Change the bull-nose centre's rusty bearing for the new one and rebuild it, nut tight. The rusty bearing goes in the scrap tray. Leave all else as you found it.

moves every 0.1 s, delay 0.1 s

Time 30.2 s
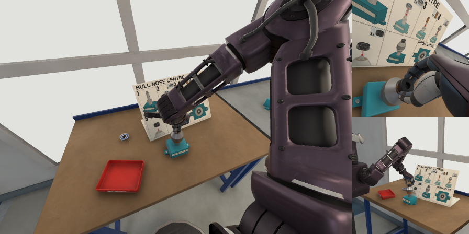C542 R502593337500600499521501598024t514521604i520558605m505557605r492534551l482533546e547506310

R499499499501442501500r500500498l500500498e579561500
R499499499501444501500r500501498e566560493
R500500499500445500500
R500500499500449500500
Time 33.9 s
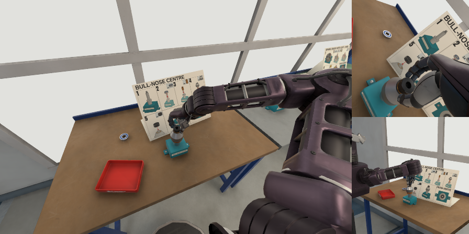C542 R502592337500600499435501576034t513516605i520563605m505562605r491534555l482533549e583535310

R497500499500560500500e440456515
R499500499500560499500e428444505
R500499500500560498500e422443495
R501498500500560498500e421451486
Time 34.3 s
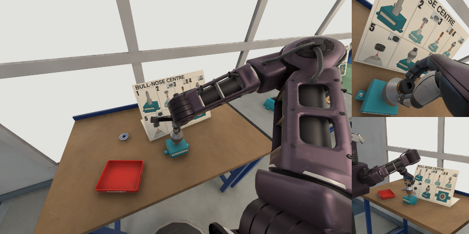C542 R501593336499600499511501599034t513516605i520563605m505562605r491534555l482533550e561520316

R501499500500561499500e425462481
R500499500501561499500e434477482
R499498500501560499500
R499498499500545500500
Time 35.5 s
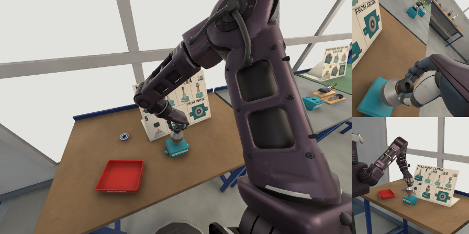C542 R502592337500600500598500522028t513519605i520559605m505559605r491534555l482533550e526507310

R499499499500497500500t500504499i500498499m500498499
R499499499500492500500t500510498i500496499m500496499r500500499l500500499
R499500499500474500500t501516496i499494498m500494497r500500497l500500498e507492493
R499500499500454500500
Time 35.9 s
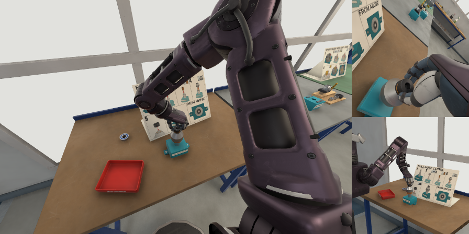C542 R502592337500600500596500527025t513520605i520558605m505557605r491534555l482533550e527506310

R500499499500444500500t501516496i499492498m500492497l501500498
R500499499500441500500r500500498l501500498e543497499
R499500499500441500500r500500498e564516510
R499500499500441500500r500500498l500500498e581537516
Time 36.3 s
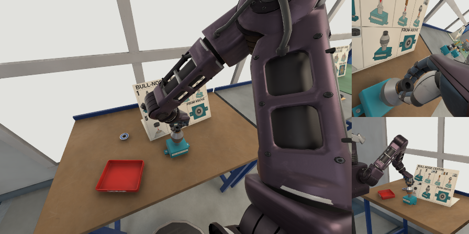C542 R502592337500600500555500584023t513521605i520557605m505557605r492534552l483533547e538503308

R499499499500441501500e588554512
R499499499500441501500r500500498l500500498e583562503
R499500499501442501500e570561494
R500500499501443500500
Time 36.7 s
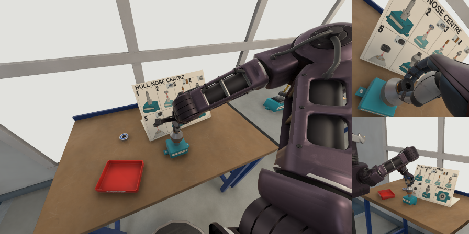C542 R501592336500600499475501597023t513521605i520557605m505557605r492534550l482533545e570521312

R500500499501447500500r500501498l500501499
R499500499500451500500e519520492
R499499499500454500500e513527499
R499499500500453500500e505532506
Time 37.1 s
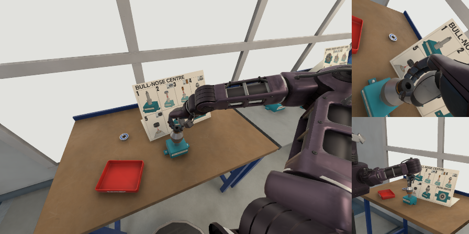C542 R502592337501600500416501554023t513521605i520557605m505557605r492535548l482534544e585534308

R499500499500452500500e496528511
R499500499500448501500r500501499l500501499
R499500499500444500500
R499500499500441500500e467504523
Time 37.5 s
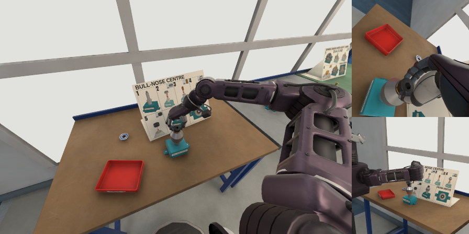C542 R502592337500600500402500480023t513521605i520557605m505557605r492535547l482535543e580546315

R499500498500441500500e460495523
R499500498500448501500e459481518
R498500498500457500500e457460510
R498500497500462500500e448441502
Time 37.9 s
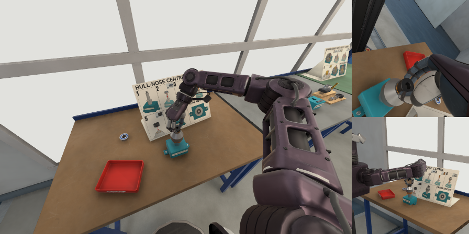C542 R502592336499600499437499422023t513521605i520557605m505557605r492536547l482535543e569543321

R500499498501471499500e448441495
R500499499502485499500i499494499m500495499
hold
hold
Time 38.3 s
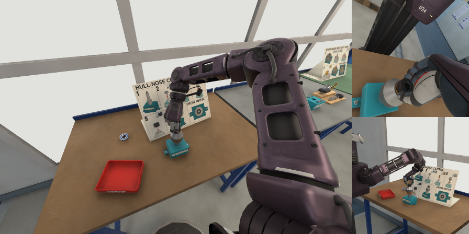C542 R502592337500600500472499404023t515520605i520556605m505556605r492536547l482535543e552524320

hold
R500500499
hold
Rt499509498i499496499m500497499
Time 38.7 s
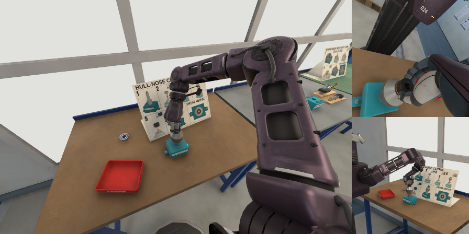C542 R502592337500600500473500404023t514521605i520557606m505556606r492536547l482535543e551524320

R500500499500501500500t500501500i500499500m500499500
R500500499500512500500t500498500i500502500m500502500e514505499
R500500499500534500500t500496500i500504500m500504500e538514495
R500500499500551500500t500495500i500506500m500506500r500500501l500500501e555521490
R501499499500558500500t499496500r500499503l500499503e559523484
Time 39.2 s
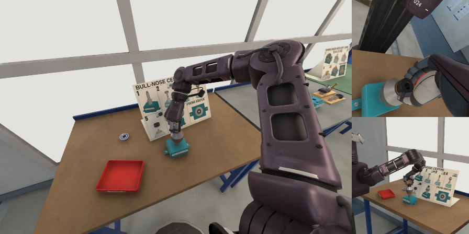C542 R502592337500600500454500411028t514518605i520559606m505559606r492536547l482535543e558526320

R500499498500559500500t499499500i500502500l501497504e554521480
R499499498500559500500r500499505l501498504e547518478
R498498499501555501500l500500503
R498498499501549501500l500500502
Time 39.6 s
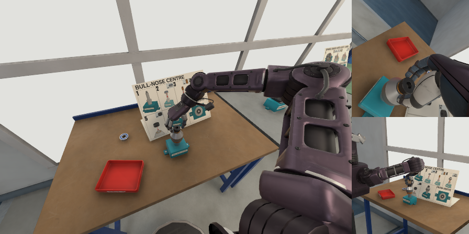C542 R502592337501600500404501472035t513515605i520563606m505563606r492535551l482533547e578534313

R498499498500543501500r500500502e510485486
R499499498500541501500l500500501e505494492
R499500499500541500500r500500502l500500502e505503498
R499500500500541500500e501510504
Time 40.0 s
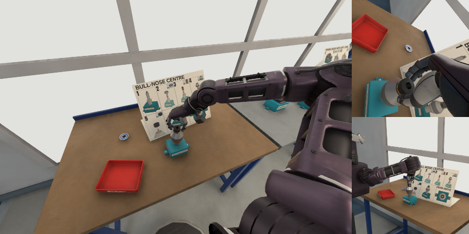C542 R502592337501600500409501542035t513516605i520563606m505563606r492534554l482533549e584531308

R499500500500545500500e494514511
R499499500501552501500
R498499500501558501500e463486520
R497499500501560500500e445465518
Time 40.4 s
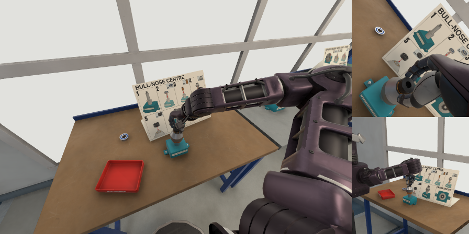C542 R502592336500600499446501584035t513516605i520563606m505563606r492534555l482533550e581534311

R498500500500560499500r500499500e431449509
R499499500500560499500e423443497
R500498499500560499500e420447487
R501498499500560498500e423458481
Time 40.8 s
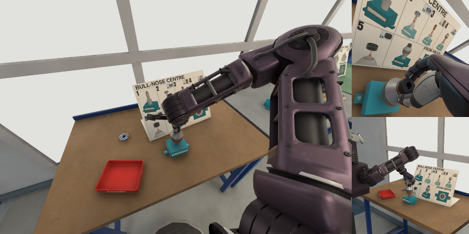C542 R501592337499600499526501597035t513516605i520563606m505563606r492534555l482533550e556516315

R501498500500561499500e430472481
R500499500500561499500e447491490
R499499500500548500500
R498500499500525500500
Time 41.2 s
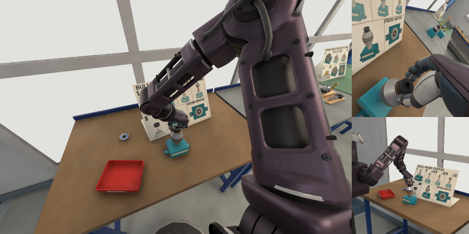C542 R502592337500600500593500537035t513516605i520563606m505563606r492533555l482533550e527505310

hold
R500499498
hold
hold
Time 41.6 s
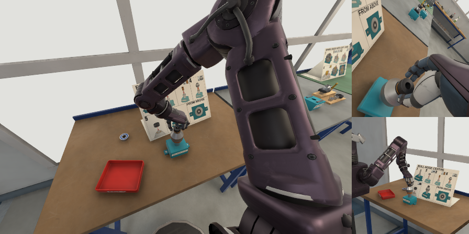C542 R502592337500600500597500525035t513516605i520563606m505563606r492533555l482533550e526506310

hold
Rt499506500i500494500m500494500
hold
R499500499500499500500t500506500i500493500m500494500
R499500499500498500500t500501499i500493499m500494499
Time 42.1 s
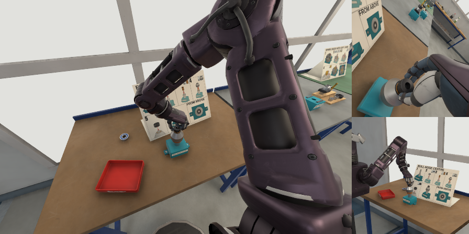C542 R502592337500600500597500525027t512519605i520558606m505559606r492533555l482533550e526506309

R499499499500497500500t500504499i499497499m500497499
R499499499500492500500t501510498i499496499m500495498r500501499l500500499
R499499499500474500500t501517496i499494498m500494497r500500497l501500498
R499499499501455500500t501518495i499492498m500493497
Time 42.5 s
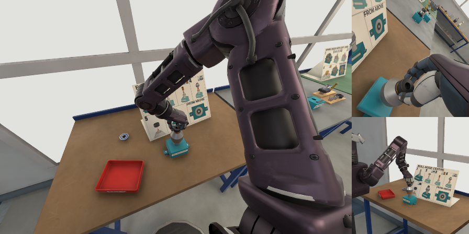C542 R502592337500600500591500541024t513520605i520557606m505557606r492534554l482533549e528505309

R500499499501445500500m500492497r500500498l501500498e528488491
R500499499500443500500i499492498r500500498l501500498e542498498
R499499499499442499500r500500498e565518510
R499500499500441500500t500516496r500500498l500500498e582539517
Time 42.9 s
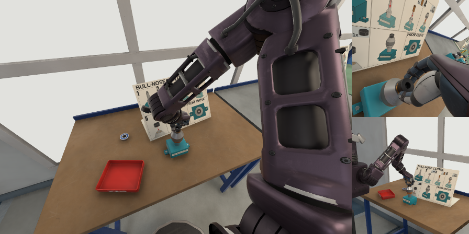C542 R502592337500600500544500590023t513521604i520557606m505557605r492534552l483533547e538502308

R499499499500442501500e587554512
R499499499500443501500r500500498l500500498e581562503
R499499499500443501500e569561494
R500500499501444500500
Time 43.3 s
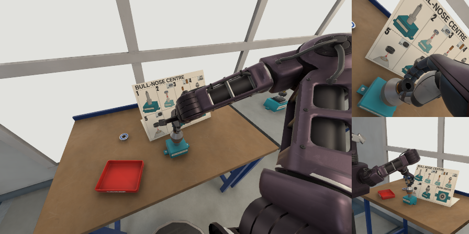C542 R501592336500600499456501590023t512521605i521557606m505558605r492533549l482533545e576527311

R500500499501448500500r499501498l500501499
R500500499500451500500e520521492
R499499500500452501500e513528499
R500499500500452501500
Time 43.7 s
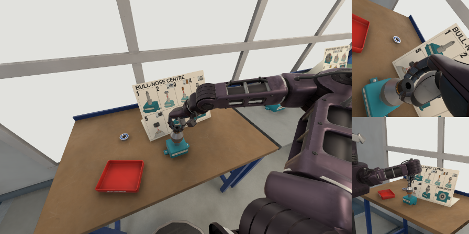C542 R502592337501600500412501547023t512521605i521557606m505558605r492534548l482534544e585534308

R500499499500450500500r500501499l500501499
R499500499500447500500
R499500499500444500500
R499499499500441500500
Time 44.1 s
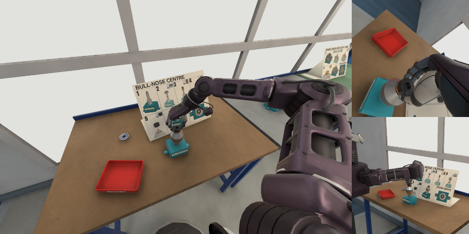C542 R502592337500600500402500478023t513522605i521557606m505558606r492535547l482535543e583542312

R499499499500442500500e461500523
R499500498500450500500e460486518
R498500498500458500500e457462510
R498500497500463500500e448443502
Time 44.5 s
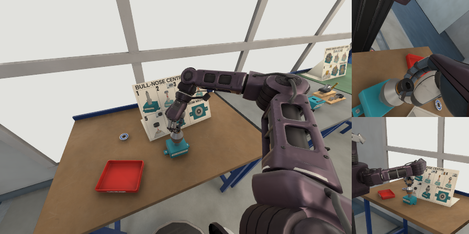C542 R502592336499600499443499418023t513521605i521556606m505557605r492535547l482535543e568542320

R500499499501475499500e456449496
R500499500502489499500
hold
hold
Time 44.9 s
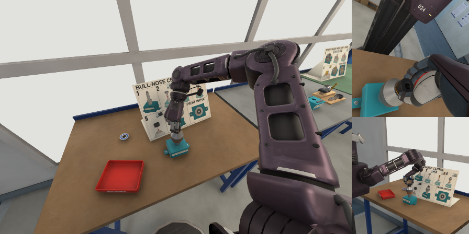C542 R502592337499600500469500405023t513520605i521556605m505556605r492535547l482535543e553525321

hold
R500499499500501499500t500511498i499495499m500495499r500501500
R500499499500505500500t500502500i500499500m500499500r500501500e507504500
R500500499500523500500t500498500i500501500m500501500r500499500e527512497
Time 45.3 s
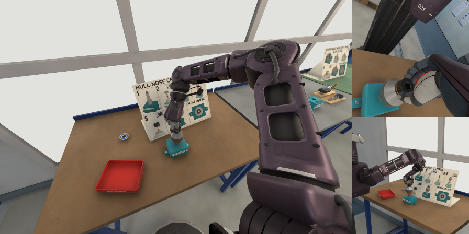C542 R502592337500600500467500406024t513520605i521557606m505557606r492536547l482535543e554525321

R500500498500543500500t500496500i500503500m500503500r500499500e547520492
R500500498500555500500t501495500i500506500m500506500r500499501l500500501e556523486
R500499499500557500500t501496499i499506499m500505499r500499503e554524482
R499499499500557500500t500498499i499503499m500503499l500498504e547521480
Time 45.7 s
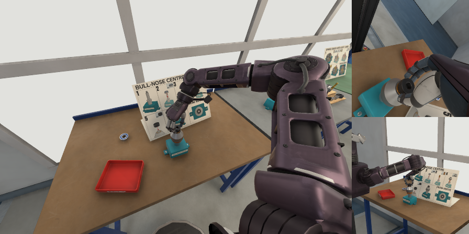C542 R502592337501600500421500439033t513516605i521561606m505562606r492534547l482535543e568531318

R499499499501557500500t499500500r500499505l500499503
R498499499501551501500r500500504l501498503
R498498498501545501500t500501500m500499500r500500503l501499503
R499499498500542501500r500500502e508492489
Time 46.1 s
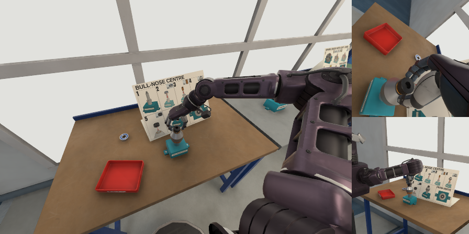C542 R502592337501600501401501516035t512515605i520563605m505563605r492534553l482533548e583533309

R499500498499541500500r500500502e506503496
R499500499500542500500l500500501e504511502
R499499500501546500500e494508508
R499499501501552501500r500500501
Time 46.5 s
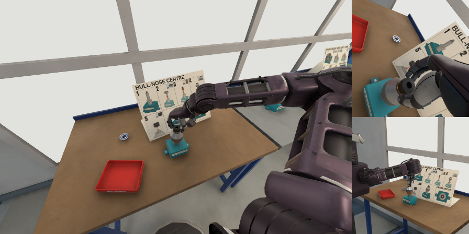C542 R502592336501600500427501569034t513516604i520563605m505562605r492533555l482532549e584534309

R498499500501556501500e467484518
R497499500500557500500e451468518
R498500499500557499500e437451511
R499500499500557499500e427443500
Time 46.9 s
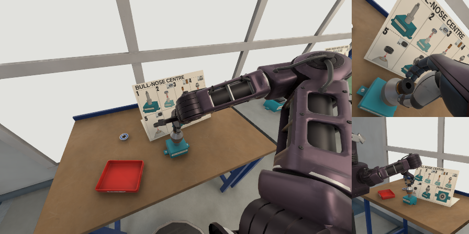C542 R501592336499600499487501599034t513516604i520563605m505562605r492533555l482532550e572528314

R500499500501558499500e422445490
R501499500500558499500e423455483
R501498500500558499500e430469481
R500498500500559499500e444487489
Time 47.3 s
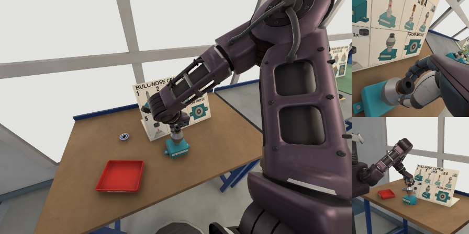C542 R502592337499600500562501579034t513516604i520563605m505562605r492533555l482532550e544508312

R499498500500546499500
R499499499500524499500
R500500499
R500500498500501500500
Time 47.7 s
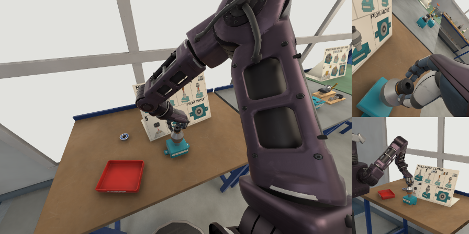C542 R502592337500600500593500537034t513516604i520563605m505562605r492533555l482532550e529505309

hold
Rt500504500i500496500m500496500
R499499500500499500500
Rt500504500m500496500
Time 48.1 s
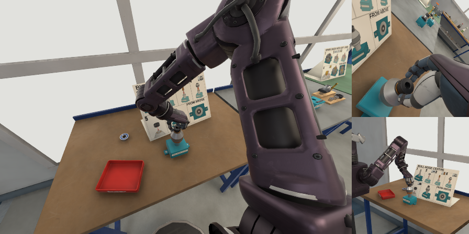C542 R502592337500600500593500537031t513518604i520561605m505560605r492533555l482532550e528506310

R499499499500499500500t500499500i500496500m500496500
R499500499500498500500m500496500
R499500499500497500500i500496500m500501500
R499499499500493500500t500504500i499500500m500499500
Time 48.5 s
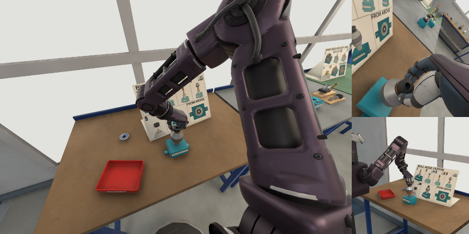C542 R502592337500600500592500539027t513517604i520558605m505557605r492533555l482532550e529505310

R499499499500475500500t501510498i499498499m500497498r500501498l500501499
R499499499500457500500t501514497i499496499m500494498r500500497l501500498e522491493
R500500498500447500500t500510498
R500499498500444500500t500511498i500495499r500500498l501500498e551506502
